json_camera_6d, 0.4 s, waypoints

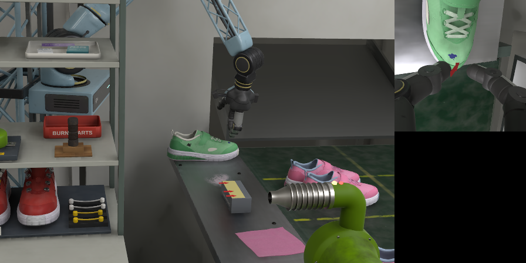R 126 -12 2379, -18 82 55, -10 -57 81, 20, tips 0 -24 175, 30 123 158, 0 19 176, -30 124 158. Base. Camera 802, 4 -95 -30
{"arm": {"position": [0.126, -0.012, 2.379], "rotation": [-0.979, -0.086, -0.186, -0.104, -0.570, 0.815], "gripper": 0.020, "thumb": [0.000, -0.024, 0.175], "index": [0.030, 0.123, 0.158], "middle": [0.000, 0.019, 0.176], "ring": [-0.030, 0.124, 0.158]}, "base": [0.000, 0.000, 0.000]}

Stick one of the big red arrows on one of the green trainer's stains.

{"arm": {"position": [0.120, -0.008, 2.371], "rotation": [-0.987, -0.032, -0.160, -0.101, -0.652, 0.752], "gripper": 0.000, "thumb": [0.000, -0.016, 0.173], "index": [0.030, 0.122, 0.159], "middle": [0.000, 0.009, 0.173], "ring": [-0.030, 0.122, 0.160]}, "base": [0.000, 0.000, 0.000]}
